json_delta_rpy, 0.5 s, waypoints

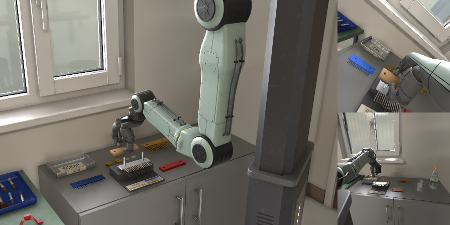R 511 -172 918, -2 1 -100, 89 -46 -3, 14, tips 23 33 129, 24 78 131, 8 54 76, -13 51 68. Base. Camera -319 1050 1653, 43 -83 -36, -88 -47 2

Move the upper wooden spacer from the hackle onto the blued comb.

{"arm": {"position": {"x": 71.0, "y": 68.1, "z": -8.8}, "rotation": {"roll": -0.2, "pitch": 0.0, "yaw": 0.0}, "grip": 0.00, "thumb": {"thumb_x": 1.1, "thumb_y": 9.0, "thumb_z": -3.9}, "index": {"index_x": 1.6, "index_y": -10.1, "index_z": -4.0}, "middle": {"middle_x": 0.0, "middle_y": -0.5, "middle_z": 0.3}, "ring": {"ring_x": 0.0, "ring_y": 1.0, "ring_z": -1.0}}, "base": {"forward": 0.2, "left": 0.0, "turn_left": 0.0}}
